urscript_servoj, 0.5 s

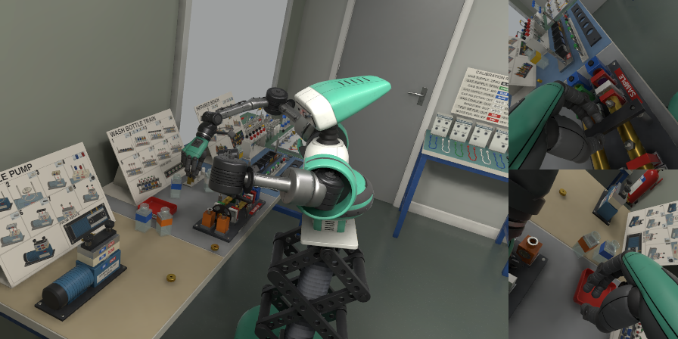R joints 117 46 -110 103 115 -46 -25, 502 -63 161, 1 -1 -100, 31 95 -1, 14, tips 15 33 124, 24 61 125, 7 61 125, -10 40 66, -21 40 59. L joints 107 25 -106 113 107 -40 -26, 338 -93 97, 2 0 -100, 24 97 0, 13, tips 14 -34 124, 24 -61 125, 6 -62 125, -10 -43 56, -22 -42 51. Torso joints 227. Base. Camera 192 1348 882, 6 -91 -42, -98 -14 17
servoj([2.0391, 0.7966, -1.9246, 1.7932, 2.0116, -0.8061, -0.4330]) # right
rq_move(219) # right
set_thumb([0.015, 0.033, 0.124]) # right
set_index([0.024, 0.061, 0.125]) # right
set_middle([0.007, 0.061, 0.125]) # right
set_ring([-0.010, 0.040, 0.066]) # right
set_little([-0.021, 0.040, 0.059]) # right
servoj([1.8613, 0.4407, -1.8571, 1.9754, 1.8648, -0.7064, -0.4542]) # left
rq_move(221) # left
set_thumb([0.014, -0.034, 0.124]) # left
set_index([0.024, -0.061, 0.125]) # left
set_middle([0.006, -0.062, 0.125]) # left
set_ring([-0.010, -0.043, 0.056]) # left
set_little([-0.022, -0.042, 0.051]) # left
set_torso([0.227])
set_base([0.000, 0.000, 0.0000])

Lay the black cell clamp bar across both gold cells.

servoj([2.0376, 0.7964, -1.9240, 1.7906, 2.0133, -0.8067, -0.4359]) # right
rq_move(218) # right
set_index([0.024, 0.060, 0.125]) # right
servoj([1.8373, 0.4328, -1.8730, 1.9637, 1.8410, -0.6905, -0.4582]) # left
rq_move(255) # left
set_thumb([0.015, -0.050, 0.118]) # left
set_index([0.022, -0.053, 0.122]) # left
set_middle([0.005, -0.053, 0.122]) # left
set_ring([-0.010, -0.043, 0.055]) # left
set_base([0.000, 0.000, 0.0003])
